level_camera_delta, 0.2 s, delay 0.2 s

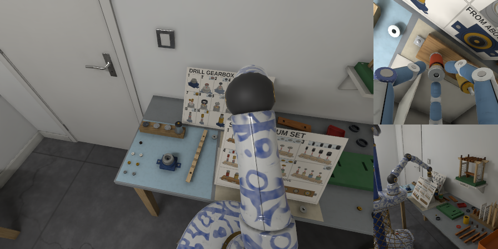R 251 669 521, 0 100 0, 99 0 -13, 35, tips 0 -26 146, 22 12 147, -22 13 146. Base. Camera 780, 0 78 63, 100 0 0

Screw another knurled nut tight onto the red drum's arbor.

R500499500500388500501t500500500i500500500m500500500 B500500500
